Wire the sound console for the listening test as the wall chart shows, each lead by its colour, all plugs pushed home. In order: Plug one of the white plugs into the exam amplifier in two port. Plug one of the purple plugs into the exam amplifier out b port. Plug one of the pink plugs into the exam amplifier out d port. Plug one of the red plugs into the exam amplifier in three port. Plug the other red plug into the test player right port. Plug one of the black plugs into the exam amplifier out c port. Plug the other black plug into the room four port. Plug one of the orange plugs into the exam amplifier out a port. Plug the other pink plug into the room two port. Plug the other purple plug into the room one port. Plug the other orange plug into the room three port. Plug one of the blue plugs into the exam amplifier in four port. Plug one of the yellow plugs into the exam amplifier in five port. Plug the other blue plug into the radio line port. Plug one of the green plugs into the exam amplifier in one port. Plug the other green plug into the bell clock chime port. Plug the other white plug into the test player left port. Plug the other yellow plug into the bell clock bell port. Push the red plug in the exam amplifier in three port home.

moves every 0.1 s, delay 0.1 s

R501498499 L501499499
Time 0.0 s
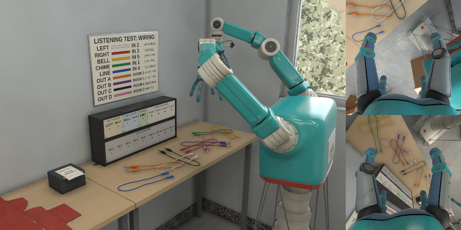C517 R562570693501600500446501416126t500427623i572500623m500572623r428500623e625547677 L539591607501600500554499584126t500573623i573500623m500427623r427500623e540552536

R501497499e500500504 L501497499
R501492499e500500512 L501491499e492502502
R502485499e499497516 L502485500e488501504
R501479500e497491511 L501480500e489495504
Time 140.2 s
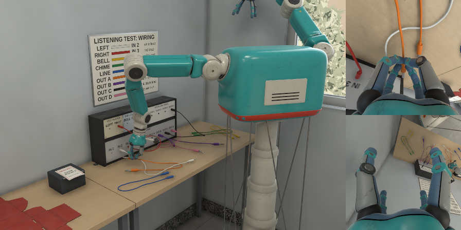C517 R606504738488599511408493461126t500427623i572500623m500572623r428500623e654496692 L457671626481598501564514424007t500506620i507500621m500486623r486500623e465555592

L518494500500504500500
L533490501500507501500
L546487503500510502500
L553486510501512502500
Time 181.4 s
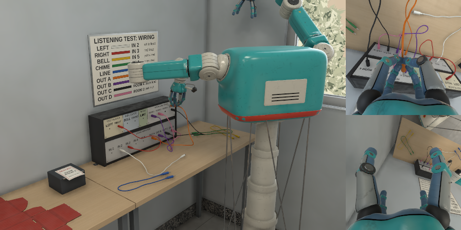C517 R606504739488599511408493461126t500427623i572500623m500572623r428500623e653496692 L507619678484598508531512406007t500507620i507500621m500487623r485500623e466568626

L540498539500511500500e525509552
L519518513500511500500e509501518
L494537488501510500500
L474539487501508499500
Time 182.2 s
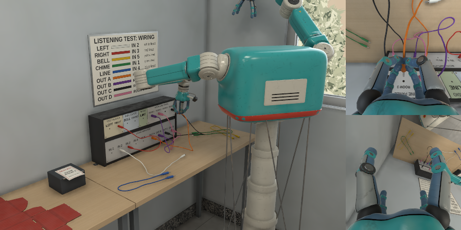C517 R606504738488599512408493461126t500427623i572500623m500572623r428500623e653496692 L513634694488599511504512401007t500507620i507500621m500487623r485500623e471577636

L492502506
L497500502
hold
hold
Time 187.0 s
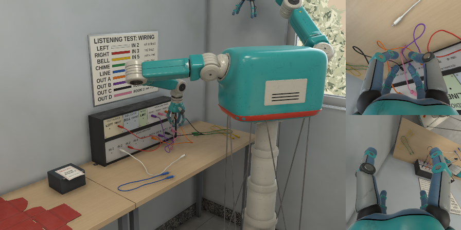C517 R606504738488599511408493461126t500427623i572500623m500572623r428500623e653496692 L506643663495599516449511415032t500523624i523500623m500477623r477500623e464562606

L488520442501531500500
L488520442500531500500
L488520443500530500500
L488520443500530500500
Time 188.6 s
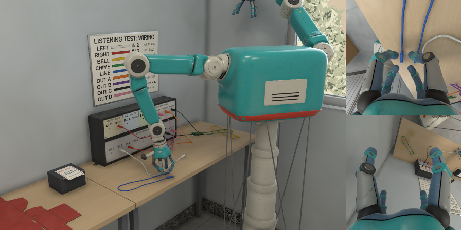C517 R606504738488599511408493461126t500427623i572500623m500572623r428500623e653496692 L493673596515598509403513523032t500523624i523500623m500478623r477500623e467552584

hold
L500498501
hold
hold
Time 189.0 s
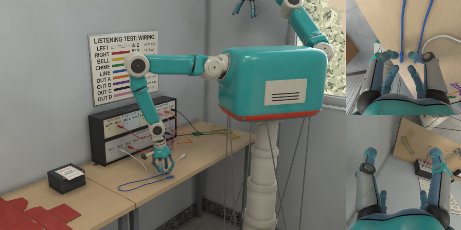C517 R606504738488599511408493461126t500427623i572500623m500572623r428500623e653496692 L493673596515598509403512523032t500523624i523500623m500478623r477500623e467551584

hold
L502503500500501500500
L505507500500502500500
L507513500500503500500
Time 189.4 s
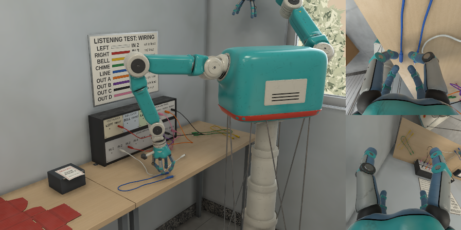C517 R606504738488599511408493461126t500427623i572500623m500572623r428500623e653496692 L494674596515598509404512524032t500523624i523500623m500478623r477500623e467552584

L508518499500503500500e498522503
L506518500500502500500
L501513500
L500508499
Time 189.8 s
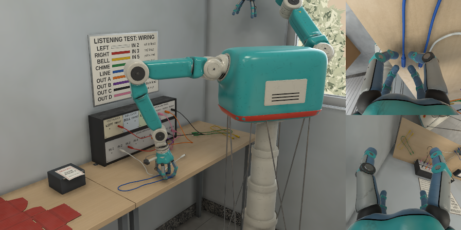C517 R606504738488599511408493461126t500427623i572500623m500572623r428500623e653496692 L496681597515598509405512527032t500523624i523500623m500478623r477500623e466560585

L501505499t500501500
L501505498
hold
Lt500502501i502500501
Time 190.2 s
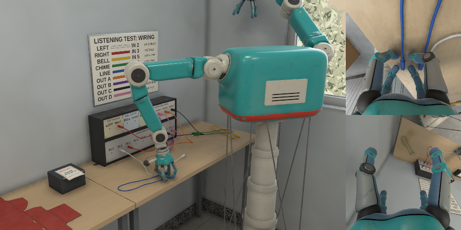C517 R607504739488599511408493461126t500427623i572500623m500572623r428500623e653496692 L496682597514599509404511527031t500521622i522500622m500478623r477500623e467561585

Li501500501m500501500
L501504499t500496499i493500498m500509497r508500497
L501502499t500487494i480500490m500522489r522500489
L500500498t500478487i468500479m500533478r533500479
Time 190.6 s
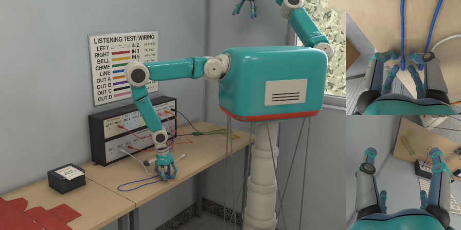C517 R607504739488599511408493461126t500427623i572500623m500572623r428500623e653496692 L496682597514599509404511527028t500520622i520500622m500479622r478500622e467562585

Lt500477485i469500476m500531476r531500477
Lt500483489i476500482r530500477
Lt500485491i479500485m500526481r528500481
Lt500487492i482500488m500523484r525500483
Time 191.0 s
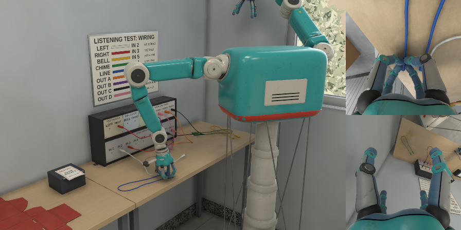C517 R606504738488599511408493461126t500427623i572500623m500572623r428500623e653496692 L496682596515598509405512527010t500511618i508500617m500488619r485500620e467561585

L500500499t500488493i489500493m500520487r522500486
Lt500491496i492500497m500516492r513500493
Lt500511505i513500510m500492506r491500507
Lt500511505i510500510m500494506r494500507
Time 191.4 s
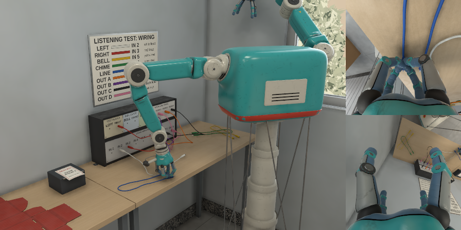C517 R606504738488599511408493461126t500427623i572500623m500572623r428500623e653496692 L496682596515598509405513527003t500509618i502500614m500492617r494500617e467561585

Li509500508m500496505
Li503500505r497500505
Li502500504m500497501r498500504
Li501500503r499500503
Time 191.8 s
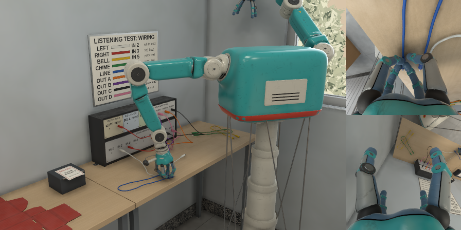C517 R606504738488599511408493461126t500427623i572500623m500572623r428500623e653496692 L496681596515598509405512527019t500519623i506500620m500487623r493500620e467560585

Li500500503r500500502
L500499499i499500502r501500502
Li499500502r502500502
L500501500i499500501r503500501
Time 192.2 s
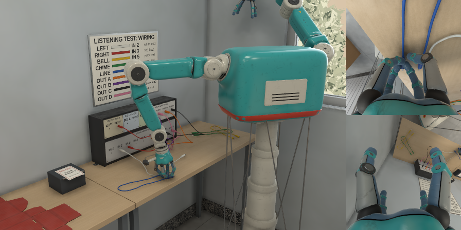C517 R606505738488599511408493461126t500427623i572500623m500572623r428500623e653496692 L496680596515598509405512527022t500519623i504500622m500485623r493500622e466560585

Lt500494498i494500497m500508497r507500496
Lt500493497i493500495m500509496r508500495
hold
Li494500496m500504498
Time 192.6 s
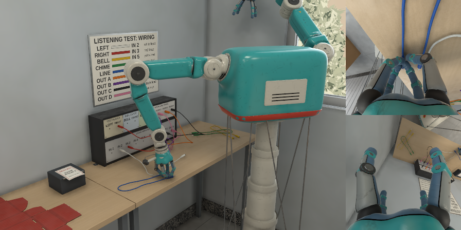C517 R606504738488599511408493461126t500427623i572500623m500572623r428500623e653496692 L496680596515598509405512527013t500515622i504500622m500489621r493500623e466559585

hold
hold
hold
hold
hold
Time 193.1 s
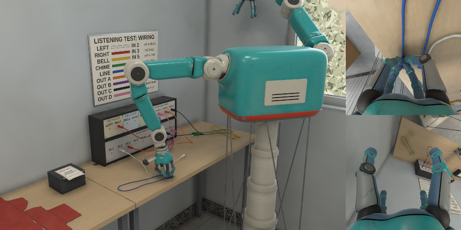C517 R606504738488599511408493461126t500427623i572500623m500572623r428500623e653496692 L496680596515598509405513527010t500513620i504500622m500490621r494500622e466560585

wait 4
Lr506500496
hold
hold
hold
Li495500497
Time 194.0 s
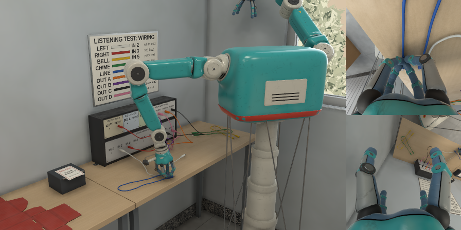C517 R606504738488599511408493461126t500427623i572500623m500572623r428500623e653496692 L496681596515598509405513527010t500513620i503500622m500490621r493500622e466560585

hold
hold
hold
hold
Lr506500497
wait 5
Lr505500497
hold
L500499500i496500497
hold
hold
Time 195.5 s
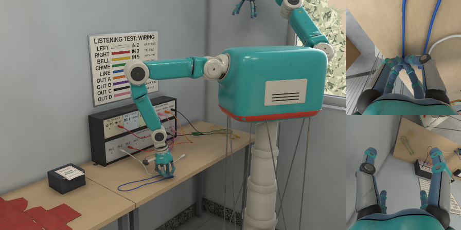C517 R606504738488599511408493461126t500427623i572500623m500572623r428500623e653496692 L496681596515598509405513527010t500513620i504500621m500490621r493500622e466560585

Li495500497m500504498r506500497
hold
Lt500501501i498500498m500502499r503500498
Lt500505502i508500501m500496501r494500501
L500499499t500509502i518500502m500489502r484500501
Lt500509502i520500502m500488502r482500502
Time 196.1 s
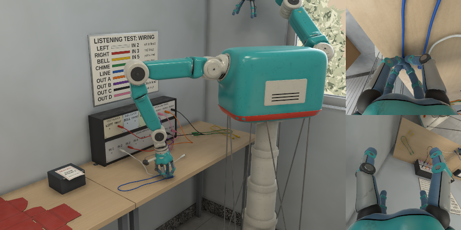C517 R606504738488599511408493461126t500427623i572500623m500572623r428500623e653496692 L496681596515598509405512527010t500513621i504500621m500490621r494500621e466560585

Li516500502r486500502
Li508500501r493500501
Lr498500500
Li500500501
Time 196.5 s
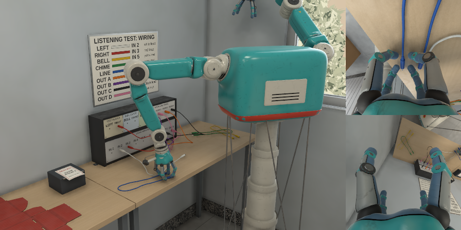C517 R606504738488599511408493461126t500427623i572500623m500572623r428500623e653496692 L496681596515598509405512527031t500523623i523500623m500478623r477500623e466560585

Li499500500
hold
L500498500r501500500
L499497500
L498494500500499500500
L498490500500498500500
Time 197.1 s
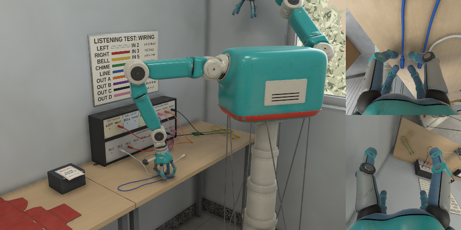C517 R606504738488599511408493461126t500427623i572500623m500572623r428500623e653496692 L495680596515598509405512527032t500523623i523500623m500477623r477500623e466559585

L497487499500497500500
L497486499
L498489499500498500500
L498493500
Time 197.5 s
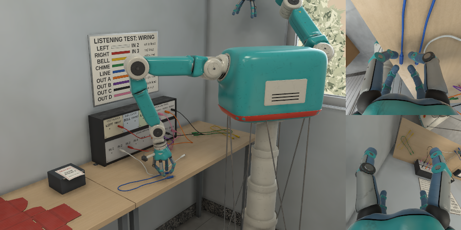C517 R606504738488599511408493461126t500427623i572500623m500572623r428500623e653496692 L494675596515599509404512524032t500523623i523500623m500477623r477500623e467554585

L499496499
hold
hold
hold
L502502500500501500500
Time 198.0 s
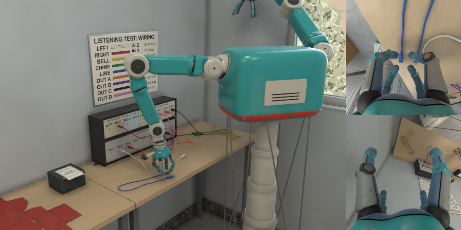C517 R606504738488599511408493461126t500427623i572500623m500572623r428500623e653496692 L494674596515598509403512523032t500523623i523500623m500477623r477500623e467552585

L504506500500504500500
L506512500500505500500
L506516500500505500500
L504515499
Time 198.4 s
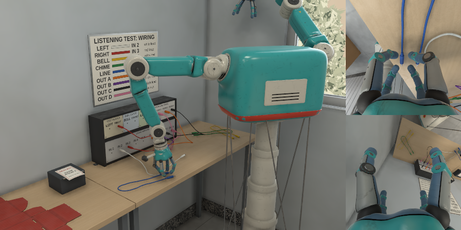C517 R606504738488599511408493461126t500427623i572500623m500572623r428500623e653496692 L495677596515598508405512527032t500523623i523500623m500477623r477500623e467556585

L501512499
L501507500
L501504500
hold
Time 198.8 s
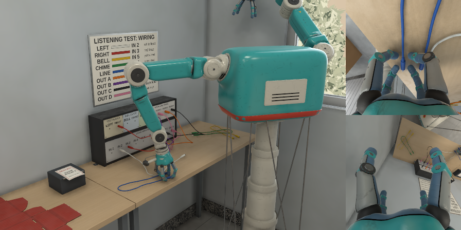C517 R606504738488599511408493461126t500427623i572500623m500572623r428500623e653496692 L496682596515599508405512530031t500522623i522500623m500477623r477500623e466561585

hold
L500502499t500498501i498500501m500504500r504500500
L500500499t500497501i497500501m500505500r505500500
Lt500497501i497500501
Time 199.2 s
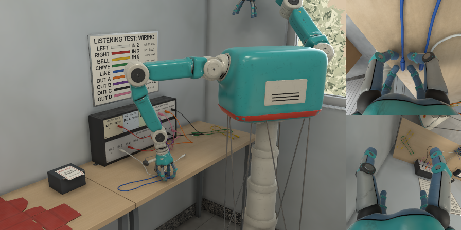C517 R606504738488599511408493461126t500427623i572500623m500572623r428500623e653496692 L496682596514599508405512530030t500521622i522500622m500478623r478500623e466561585

Lt500496500i496500500m500505500r505500500
Lt500496500i495500500m500505500r505500500
Lt500496500i495500500m500505500r505500500
Lt500496500i496500500m500505500r505500500
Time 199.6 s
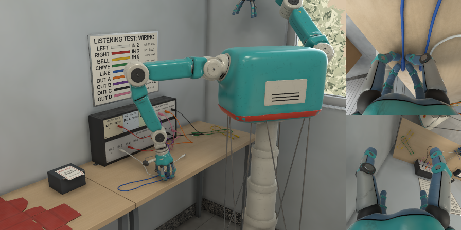C517 R606504738488599511408493461126t500427623i572500623m500572623r428500623e653496692 L496682596515599508405512530018t500516623i516500623m500484623r484500623e466561585

Lt500496500i496500500m500505500r505500500
Lt500496501i496500501m500501500r501500500
Lt500496500i496500500
Lt500501500i495500500
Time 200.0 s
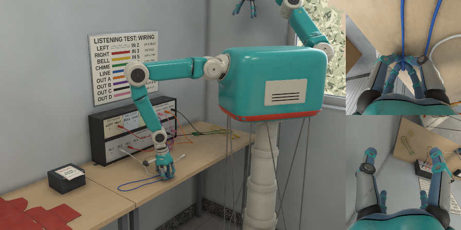C517 R606504738488599511408493461126t500427623i572500623m500572623r428500623e653496692 L496682596515599508405512530012t500511623i512500623m500486624r487500624e466561585

Lt500494497i491500495m500512495r512500495
Li491500495
hold
L500497500t500494497i491500495m500512494r512500494
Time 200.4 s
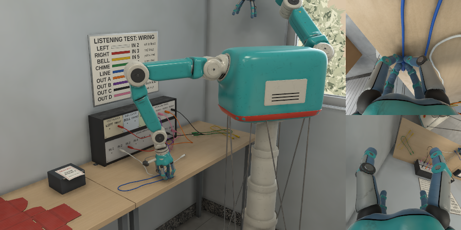C517 R606504738488599511408493461126t500427623i572500623m500572623r428500623e653496692 L496682596515599508405512530009t500510623i510500623m500488624r488500624e466561585

L500493500t500493496i490500494m500513493r513500493
L501483499t500493496i490500494m500514492r514500492
L500475499t500493496i489500493m500516491r516500491
L501475500t500493496i488500493m500517491r517500491
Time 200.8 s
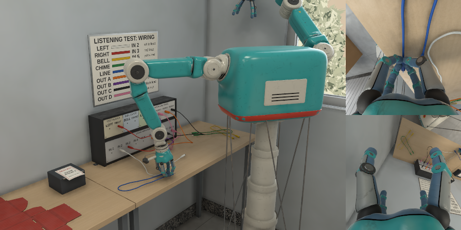C517 R606504738488599511408493461126t500427623i572500623m500572623r428500623e653496692 L496677596515599508405512530006t500508621i509500622m500488624r488500624e466558585

L501481500t500492496i487500492m500518490r518500490
L500490500t500491495i485500491m500519489r519500489
Li484500490m500520487r521500487
Lt500490493i483500489m500522486r522500486
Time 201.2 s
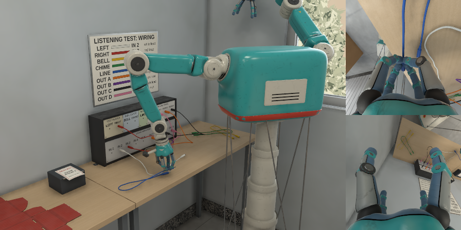C517 R606504738488599511408493461126t500427623i572500623m500572623r428500623e653496692 L496671596515599508405512529006t500507621i509500622m500488624r488500624e467550586

Lt500489493i482500488m500523485r523500485
L500498500t500488492i481500487m500524484r524500484
L499494504500495500500i480500486m500525483r525500483
L496489511500488500500t500487491i479500485m500526482r526500482
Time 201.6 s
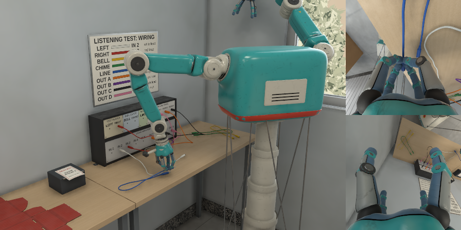C517 R606504738488599511408493461126t500427623i572500623m500572623r428500623e653496692 L496671596515598508405512529006t500507621i508500622m500488624r488500624e467550586

L493480520500476500500t500486491i478500484m500527481r527500481
L491472529500467500500t500485490i477500483m500528480r528500480
L489469533499461500500i476500482m500529479r529500479
L488469536499459500500t500484489i475500481m500530478r530500478
